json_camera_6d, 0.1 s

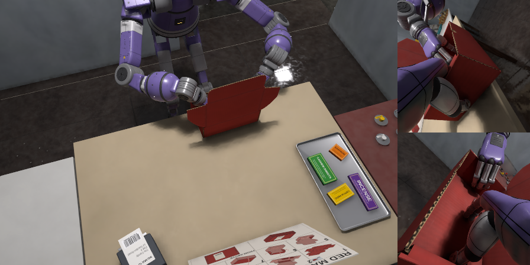R 65 -69 1292, 7 66 75, 97 -23 11, 75, tips 13 2 124, 18 93 125, 4 91 125, -13 92 122. L 226 -126 1312, 8 86 50, 94 -23 26, 5, tips 14 -40 122, 21 -60 125, 4 -61 125, -12 -63 121. Base. Camera 1889, -2 -52 -86
{"right": {"position": [0.065, -0.069, 1.292], "rotation": [-0.245, -0.719, 0.651, 0.967, -0.231, 0.108], "gripper": 0.075, "thumb": [0.013, 0.002, 0.124], "index": [0.018, 0.093, 0.125], "middle": [0.004, 0.091, 0.125], "ring": [-0.013, 0.092, 0.122]}, "left": {"position": [0.226, -0.126, 1.312], "rotation": [-0.337, -0.451, 0.826, 0.938, -0.232, 0.256], "gripper": 0.005, "thumb": [0.014, -0.040, 0.122], "index": [0.021, -0.060, 0.125], "middle": [0.004, -0.061, 0.125], "ring": [-0.012, -0.063, 0.121]}, "base": [0.000, 0.000, 0.000]}

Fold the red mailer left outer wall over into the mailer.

{"right": {"position": [0.064, -0.063, 1.303], "rotation": [-0.254, -0.725, 0.640, 0.965, -0.233, 0.119], "gripper": 0.073, "thumb": [0.015, 0.003, 0.124], "index": [0.021, 0.091, 0.125], "middle": [0.004, 0.091, 0.125], "ring": [-0.013, 0.092, 0.122]}, "left": {"position": [0.226, -0.117, 1.325], "rotation": [-0.346, -0.456, 0.820, 0.935, -0.240, 0.260], "gripper": 0.000, "thumb": [0.016, -0.048, 0.120], "index": [0.021, -0.058, 0.124], "middle": [0.005, -0.057, 0.124], "ring": [-0.012, -0.062, 0.121]}, "base": [0.000, 0.000, 0.000]}
